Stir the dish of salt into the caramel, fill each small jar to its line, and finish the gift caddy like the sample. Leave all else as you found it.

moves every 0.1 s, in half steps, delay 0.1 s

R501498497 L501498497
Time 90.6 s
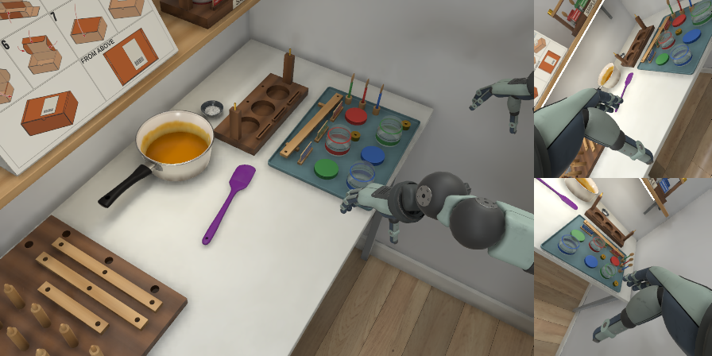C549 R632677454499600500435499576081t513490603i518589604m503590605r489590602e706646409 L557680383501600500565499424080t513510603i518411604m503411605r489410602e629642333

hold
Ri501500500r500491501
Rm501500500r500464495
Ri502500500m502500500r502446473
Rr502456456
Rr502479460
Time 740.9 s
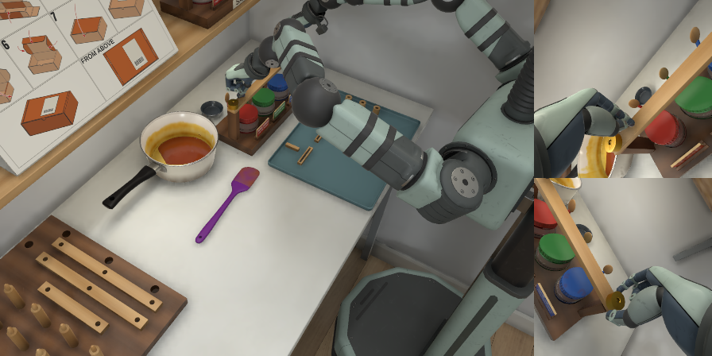C549 R524704552500600499404500528018t507517605i518559606m506537558r492534553e613640519 L493705503499600501584501446000t507458602i515464603m505464562r492466555e530646425

Rt493508500i507493500
Rt501510500i500491499
Rt507511500i494489498
Rt508510499i493490497
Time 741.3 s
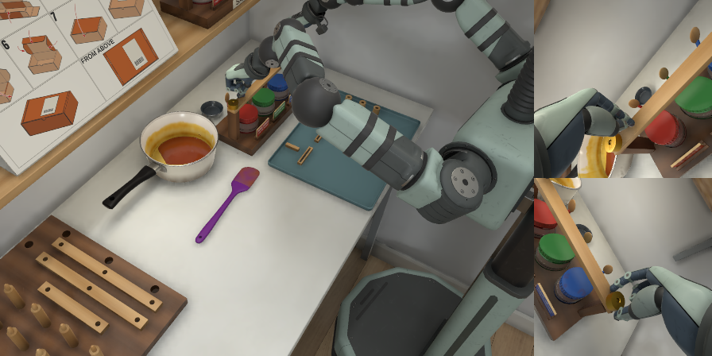C549 R524704552500600499404500528007t498525605i528551606m506537558r492534553e613640519 L493705503499600501584501446000t507458602i515464603m505464562r492466555e530646425

Rt509506500i495493498
Ri495494498
Rt510505499i495494497
Rt510506498i494494497
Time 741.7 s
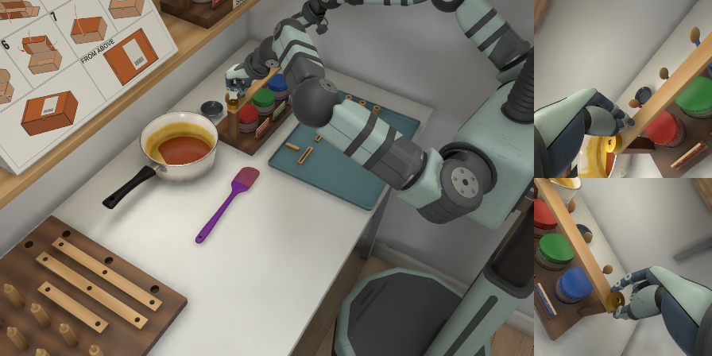C549 R524704552500600499404500528006t500525605i524550606m506537558r492534553e613640519 L493705503499600501584501446000t507458602i515464603m505464562r492466555e530646425

Rt511506498i494494497
Rt511507498i493493497
Rt511509498
Rt510510498i495492498
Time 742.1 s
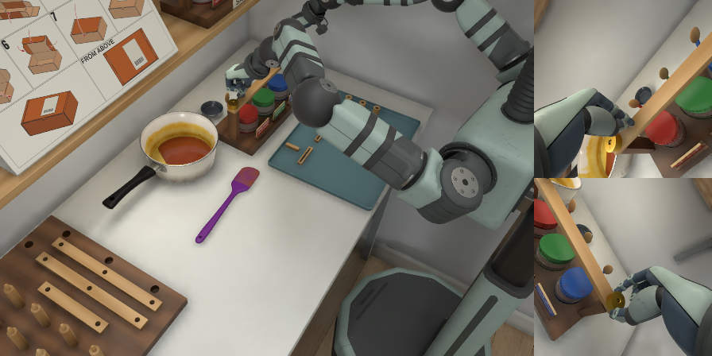C549 R524704552500600499404500528012t506521605i517554606m506537558r492534553e613640519 L493705503499600501584501446000t507458602i515464603m505464562r492466555e530646425

hold
Rt504507498i499494498
Rt502500499i500501499
Rt501496500i500505500
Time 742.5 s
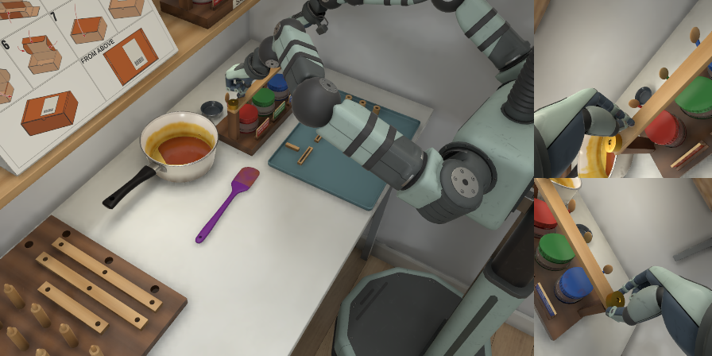C549 R524704552500600499404500528013t512520605i513555606m506537558r492534553e613640519 L493705503499600501584501446000t507458602i515464603m505464562r492466555e530646425

Rt501496500
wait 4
Rt500501500i500501500m500500502r500500501
Rm499500504r500500502
hold
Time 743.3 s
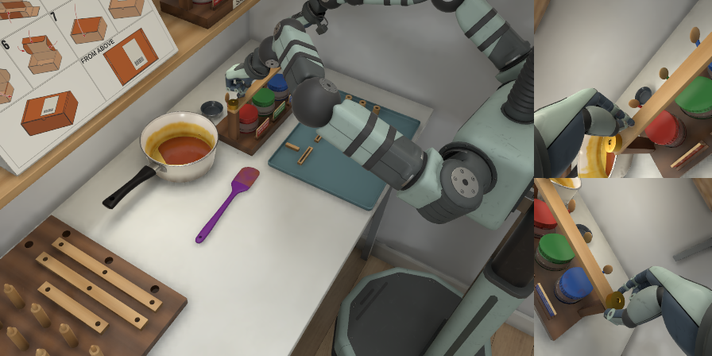C549 R524704552500600499404500528020t513516605i513560606m506537559r492534554e613640519 L493705503499600501584501446000t507458602i515464603m505464562r492466555e530646425

Rt500505500i500494500
Rt500506500m500500501
Rt500506500i500493500
Rt500501500i501493500
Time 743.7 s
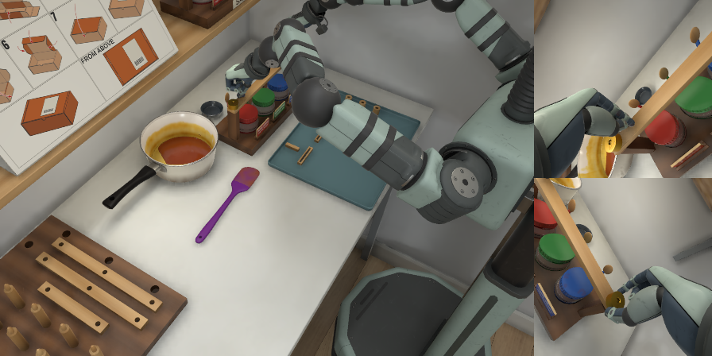C549 R524704552500600499404500528015t513519605i513557606m505537562r492534555e613640519 L493705503499600501584501446000t507458602i515464603m505464562r492466555e530646425

Rt500505499i501494499
Rt500509498i501490497m500500497r500500498
Rt500511497
Rt500512497i501489496r500500497
Ri502489497m500500497
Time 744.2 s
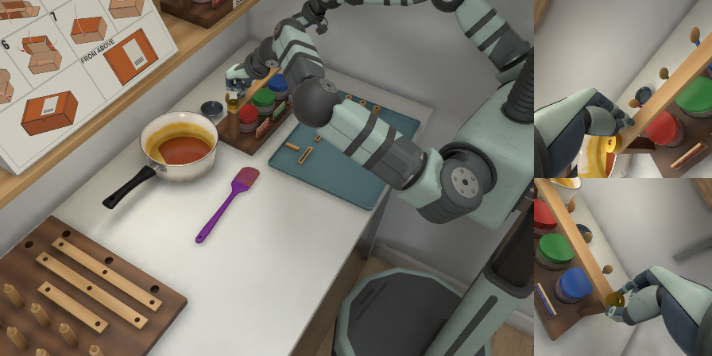C549 R524704552500600499404500528013t513521605i512555606m505537560r492534554e613640519 L493705503499600501584501446000t507458602i515464603m505464562r492466555e530646425

Rr500500498
Rm500500497r500500498
hold
Rm500500497r500500498
hold
Rm500500498r500501498
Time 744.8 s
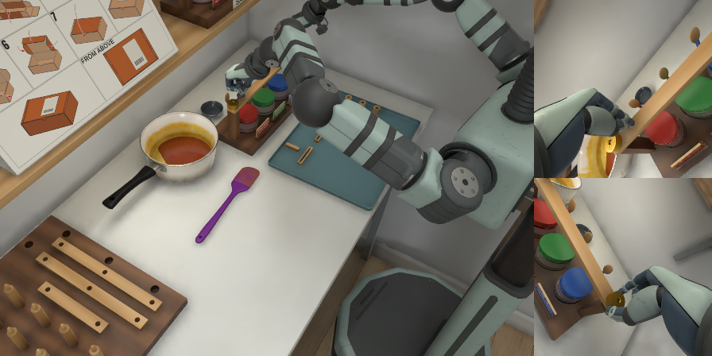C549 R524704552500600499404500528013t513521605i513555606m505537555r492534550e613640519 L493705503499600501584501446000t507458602i515464603m505464562r492466555e530646425

Rm500500498r500501498
hold
hold
Rm500501499r500501499
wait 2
Rt500504499i500496499m500499501r500499501
Rt500496500i500504500m500499502r500499502
Rt499495500i502505500m500499503r500499503
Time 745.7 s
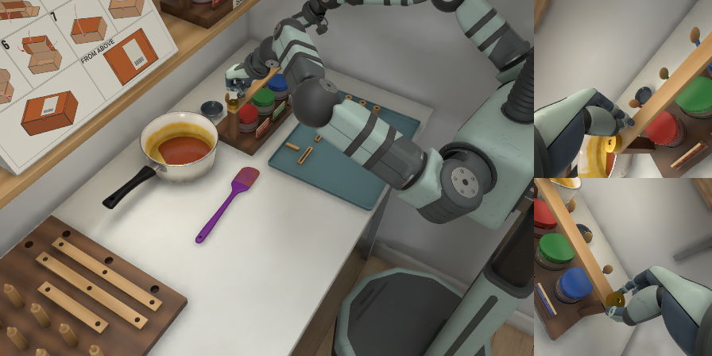C549 R524704552500600499404500528014t513520605i513555606m505537553r492535548e613640519 L493705503499600501584501446000t507458602i515464603m505464562r492466555e530646425

Rt493497500i507503500m500500503
Rt488502500i512498500r500500502
Rt485506500i513494500m500500502
Rt490508500i509493500r500500501
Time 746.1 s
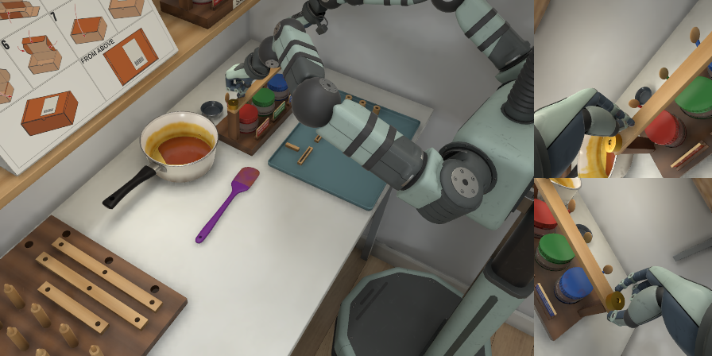C549 R524704552500600499404500528017t504518605i522558606m505537556r492535551e613640519 L493705503499600501584501446000t507458602i515464603m505464562r492466555e530646425

Rt497509500i502492499r500500501
Rt505511499i496490498m500500501
Rt509511499i494489497r500500501
Rt510506500i495492498
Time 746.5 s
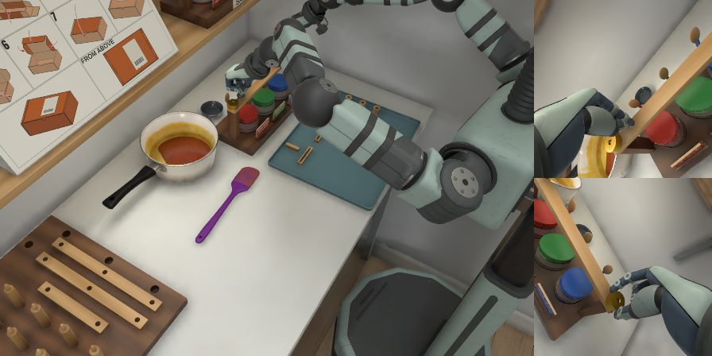C549 R524704552500600499404500528005t498526605i527550605m505537557r492535552e613640519 L493705503499600501584501446000t507458602i515464603m505464562r492466555e530646425

Ri495493498
Rt509505500i494494498
Rt510506499i493494498m500500501
Rt511506498i493494497r500500501
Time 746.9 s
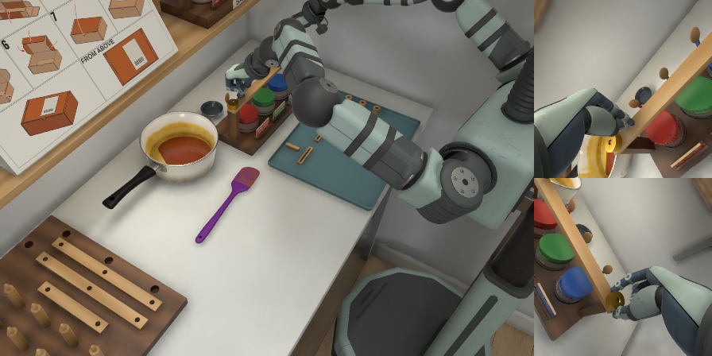C549 R524704552500600499404500528006t501525605i524551606m505537558r492535552e613640519 L493705503499600501584501446000t507458602i515464603m505464562r492466555e530646425

Rt512507498i493493497
Rt512509498i494492497
Rt511510497i495491497
Rt509511497
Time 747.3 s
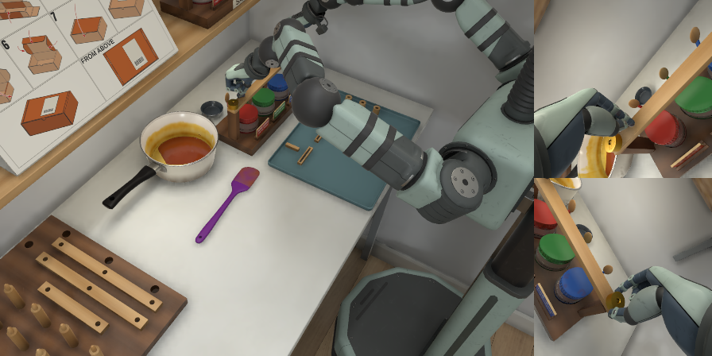C549 R524704552500600499404500528012t508521605i516554606m505537559r492535553e613640519 L493705503499600501584501446000t507458602i515464603m505464562r492466555e530646425

Rt505509498i499492498
Rt503503499i499498499
Rt503497500i499504500
Rt503496500i499505500
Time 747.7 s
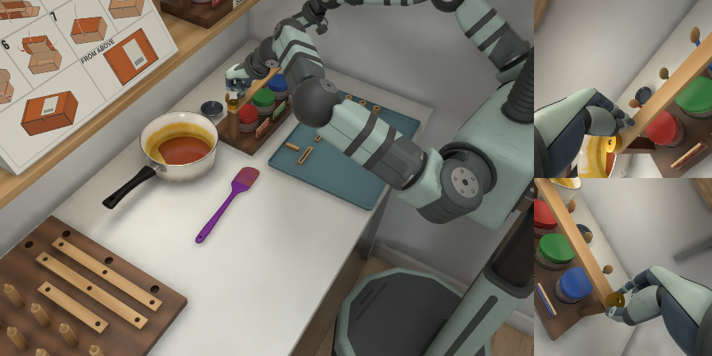C549 R524704552500600499404500528014t512520605i513555606m505537559r492535553e613640519 L493705503499600501584501446000t507458602i515464603m505464562r492466555e530646425

Rt501497500
hold
Rt498499500
Rt499500500
Rm500500501
Rt499501500i500501500m500500502r500499502
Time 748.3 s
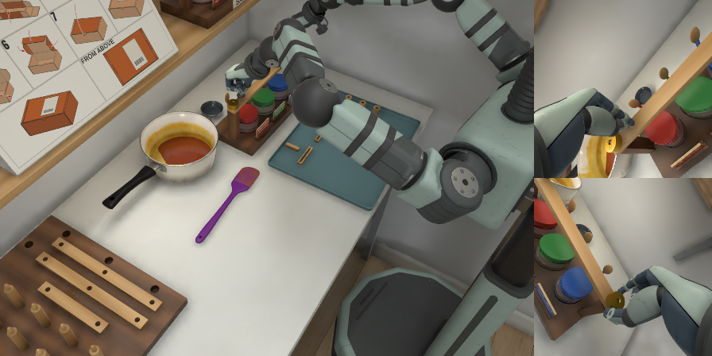C549 R524704552500600499404500528019t513517605i512560606m505537560r492535553e613640519 L493705503499600501584501446000t507458602i515464603m505464562r492466555e530646425

hold
Rt499503500i500494500m500500503r500499502
Rt500506500i501492500
Rt500506500i501491500
Rt500501499i501493499
Rt500505499i501493498
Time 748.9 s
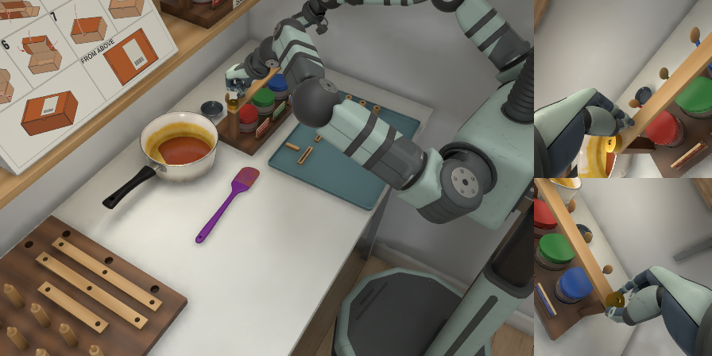C549 R524704552500600499404500528014t513520605i513556606m505537562r492534555e613640519 L493705503499600501584501446000t507458602i515464603m505464562r492466555e530646425

Rt500510497i501489496m500500497r500500498
hold
Rt501510498r500500497
Rm500500497
Rr500500498
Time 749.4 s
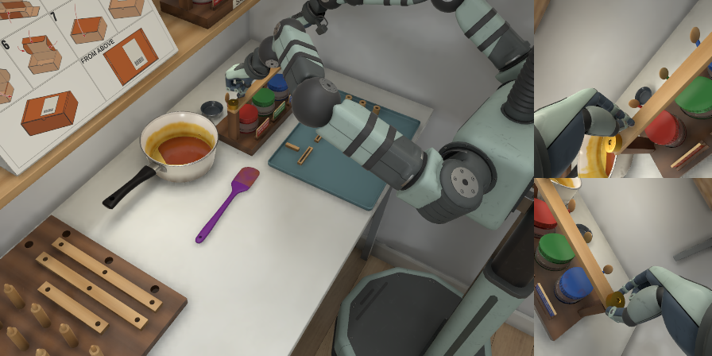C549 R524704552500600499404500528013t513520604i513554606m505537560r492534553e613640519 L493705503499600501584501446000t507458602i515464603m505464562r492466555e530646425

Rm500500497r500500498
hold
Rm500500497r500500498
hold
Rm500500498r500501498
Rm500500498r500501498
hold
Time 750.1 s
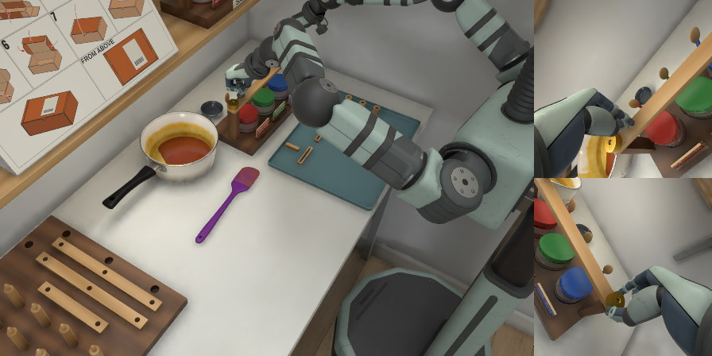C549 R524704552500600499404500528013t513520604i512554606m506537554r492534549e613640519 L493705503499600501584501446000t507458602i515464603m505464562r492466555e530646425

hold
Rt500509498m500501499r500501499
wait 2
Rt500508498i501493498m500500501r500500501
Rt500498500i500502500m500499502r500499502
Rt500495500i501505500
Rt496496500i505504500m500500502r500499502
Rt490499500i510500500m500500502r500500502
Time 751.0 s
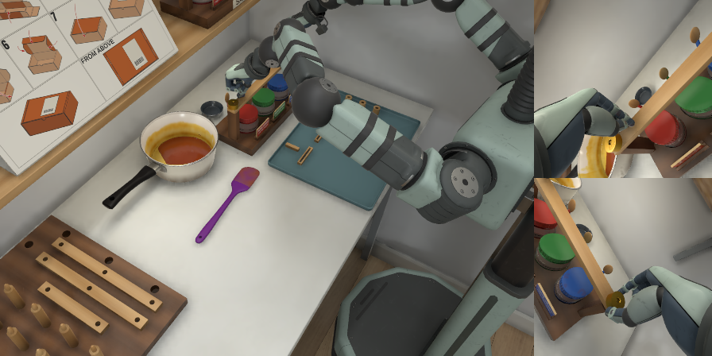C549 R524704552500600499404500528016t513519604i513557606m506537554r492535549e613640519 L493705503499600501584501446000t507458602i515464603m505464562r492466555e530646425

Rt485504500i513495500m500500502
Rt487507500i511493500m500500502r500500502
Rt494509500i505492500
Rt502510500i498491499m500500501
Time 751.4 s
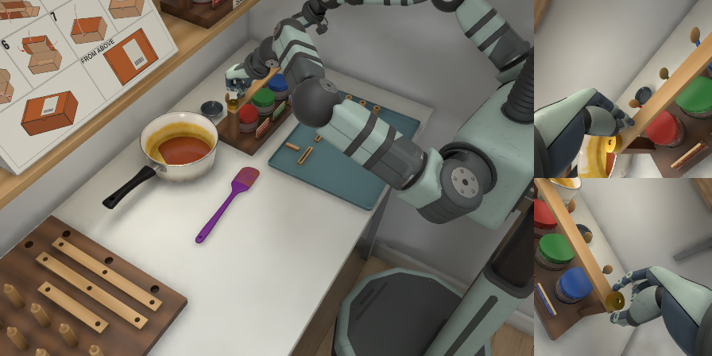C549 R524704552500600499404500528014t499519605i526555606m506537556r492535551e613640519 L493705503499600501584501446000t507458602i515464603m505464562r492466555e530646425

Rt508511499i494489497m500500501
Rt509507500
Rt509505500i495493498r500500501
Ri495493498
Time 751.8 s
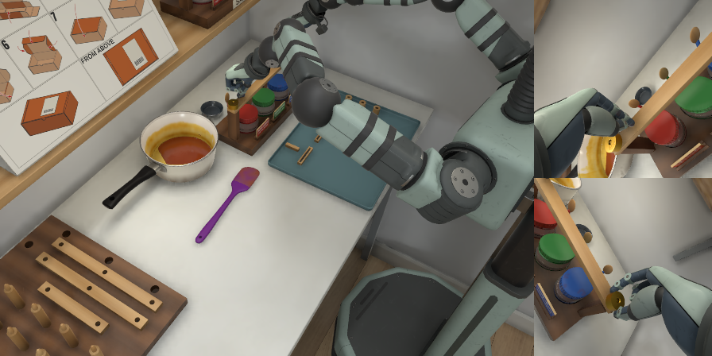C549 R524704552500600499404500528004t500526605i526549606m506537558r492534552e613640519 L493705503499600501584501446000t507458602i515464603m505464562r492466555e530646425

Rt510505499i494494497
Rt510505499i493494497m500500501
Rt512506498i493493497
Rt512507498i494493497
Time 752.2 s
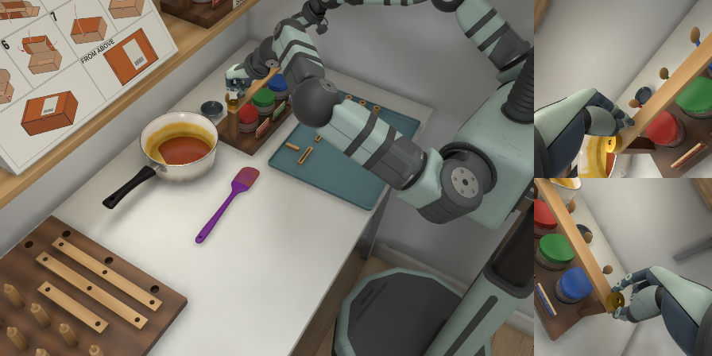C549 R524704552500600499404500528007t502524604i522551606m506537558r492534553e613640519 L493705503499600501584501446000t507458602i515464603m505464562r492466555e530646425

Rt512508498i495492497
Rt511509498i496492497
Rt507509498
Rt506504499i498496499
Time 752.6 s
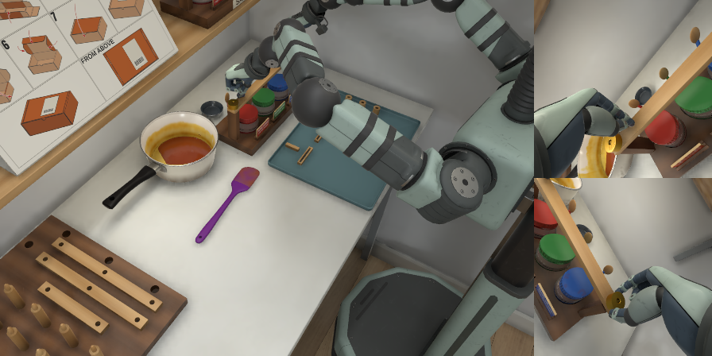C549 R524704552500600499404500527012t507521604i515554606m506537559r492534553e613640519 L493705503499600501584501446000t507458602i515464603m505464562r492466555e530646425

Rt505497500i498502500
Rt505495500i498505500
hold
hold
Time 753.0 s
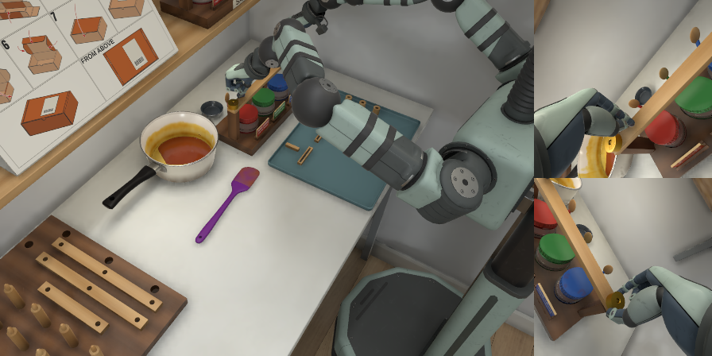C549 R524704552500600499404500528015t511519604i513556606m506537559r492534553e613640519 L493705503499600501584501446000t507458602i515464603m505464562r492466555e530646425

Ri500501500
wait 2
Rt500501500i500502499m500499503r500500502
Rr500499503
Rt500502500
Rt500498500i500504500m500500502
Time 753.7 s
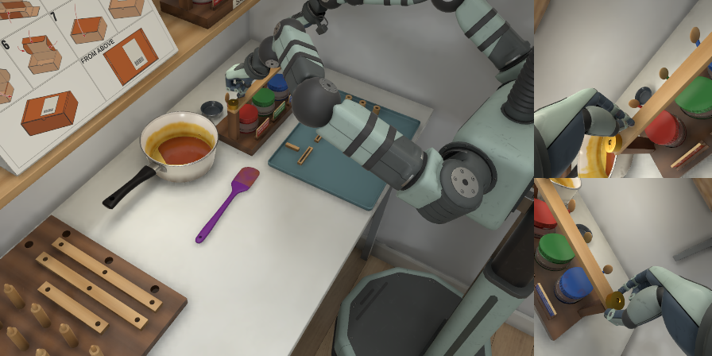C549 R524704552500600499404500528019t513517604i512560605m506536561r492534554e613640519 L493705503499600501584501446000t507458602i515464603m505464562r492466555e530646425

Rt500496500i500505500
hold
hold
hold
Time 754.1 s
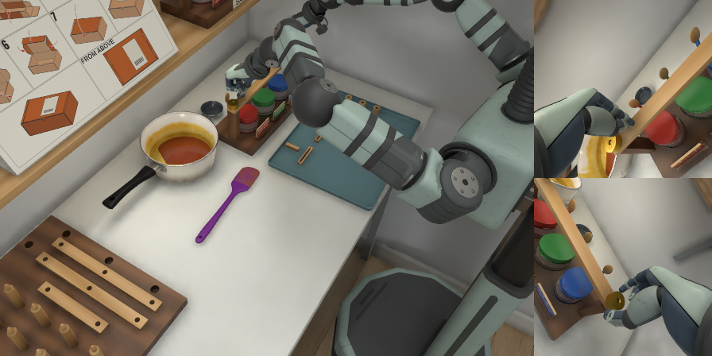C549 R524704552500600499404500528024t513514604i512565605m506536563r492533556e613640519 L493705503499600501584501446000t507458602i515464603m505464562r492466555e530646425

hold
hold
R502482499 L503490496t506506503i499493502
R505464497 L504472495t506513504i498487504
R517448489 L515452490t506522503i498477503
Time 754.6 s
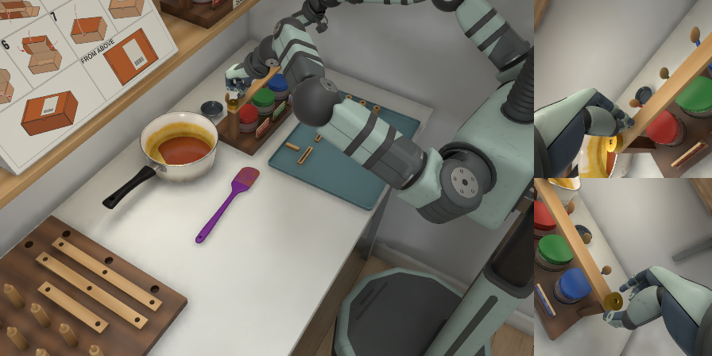C549 R524702552500600499404500528025t513513604i512566605m506536563r492533556e613639519 L493704503500600500584500446000t506460603i515463603m505464562r492466555e530646425

R534444480 L534442480t506525502i498477502
R562454463 L563452465t504521500i498478500
R582470450 L583468452t501511499e512454458
R579482452 L578480454e520448460
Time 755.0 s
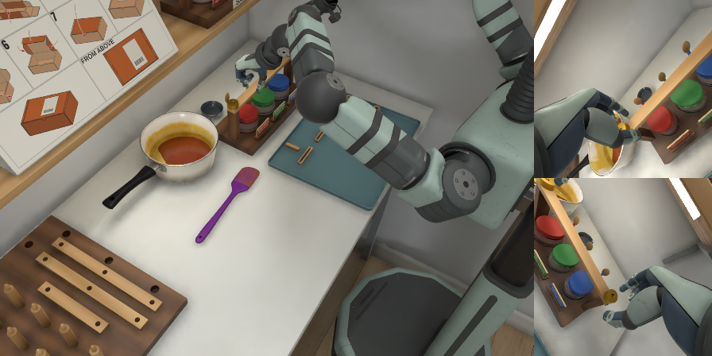C549 R533693547500600499404500528025t513513604i512566605m506536563r492533556e621629517 L502695498499600500584501446020t512484605i513439606m505464562r492466555e531639420

R562488463 L560488464e522454473
R533496480 L534496482i500499500e514476488
L511500494e506492499
R500502500
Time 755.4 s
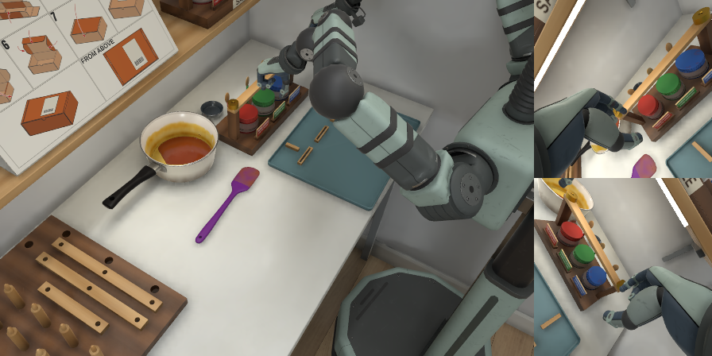C549 R543690540499600499404500528025t513513604i512566605m506536563r492533556e633619515 L512692491499600500584501446025t512487604i512435605m505464562r492466555e535630413

hold
hold
hold
L504498498
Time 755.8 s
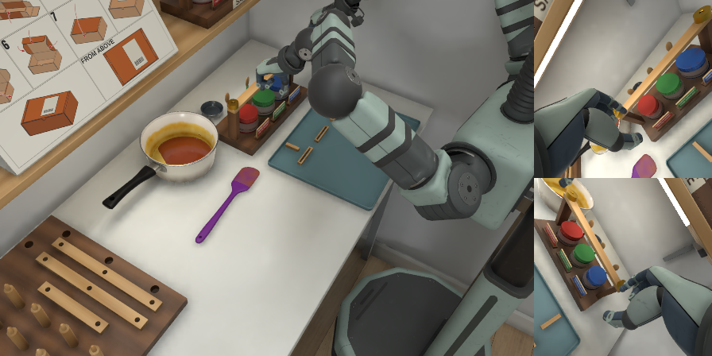C549 R543690540500600499404500528025t513513604i512566605m506536563r492533556e633619515 L512692491500600500584500446025t512487604i513435606m505464562r492466555e535630413

hold
hold
hold
hold
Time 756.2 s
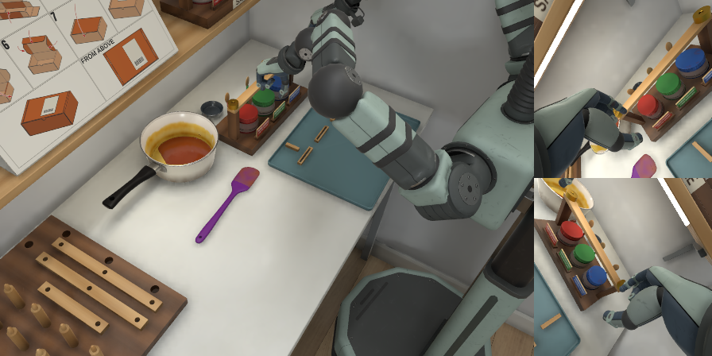C549 R543691540500600499404500528025t513513604i512566605m506536563r492533556e633619515 L512693491500600500584500446025t512487604i513435606m505464562r492466555e535630413

hold
hold
hold
hold
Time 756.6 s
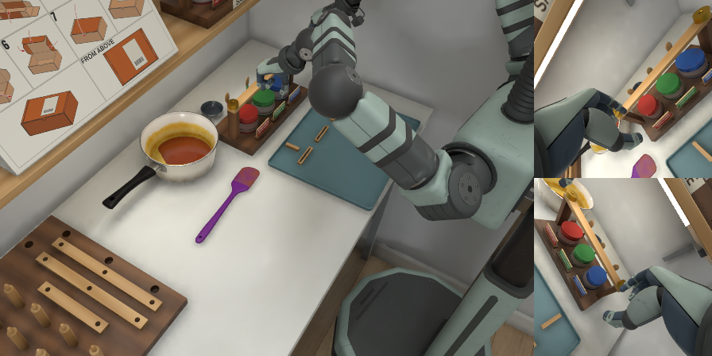C549 R543690540500600499404500528025t513513604i512566605m506536563r492533556e633619515 L512692491500600500584500446025t512487604i513435606m505464562r492466555e535630413

hold
hold
hold
hold
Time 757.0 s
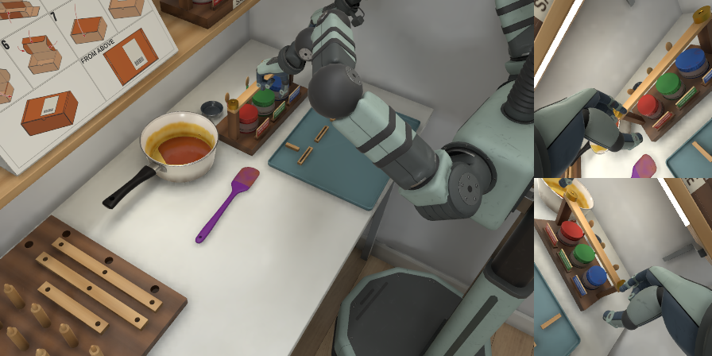C549 R543691540500600499404500528025t513513604i512566605m506536563r492533556e633619515 L512692491500600500584500446025t512487604i513435606m505464562r492466555e535630413

done
